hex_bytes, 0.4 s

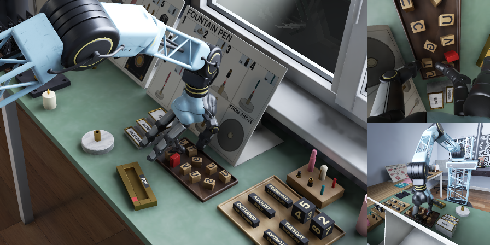R 65 1073 1276, -4 100 -2, -92 -4 -39, 32, tips 0 -29 176, 30 125 156, 0 26 178, -30 125 156. Camera 1113, 3 62 79, 100 -4 0

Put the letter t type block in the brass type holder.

7F885B835800800800CA3800800800800800800800800800800800800
